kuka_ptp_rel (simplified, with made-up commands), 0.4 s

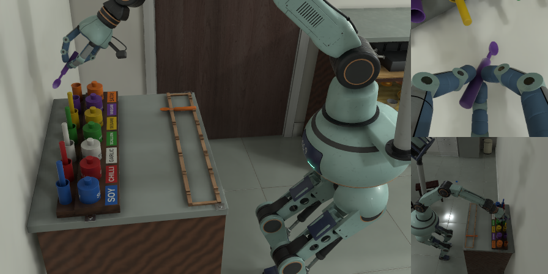R joints 13 33 67 26 31 -65, 743 -120 230, 68 4 -73, 58 57 58, 9, tips 0 -13 146, 10 5 145, -11 7 146. Torso joints 224. Base. Camera 613 1049 776, -18 -80 -57, -98 19 4

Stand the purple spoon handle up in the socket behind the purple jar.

PTP_REL {A1 1.90, A2 7.53, A3 -16.66, A4 -13.10, A5 13.90, A6 -20.90}
GRIP(0.1)
SET_index({index_x 1.2, index_y 0.2, index_z 1.0})
SET_middle({middle_x 0.4, middle_y -0.9, middle_z -0.1})
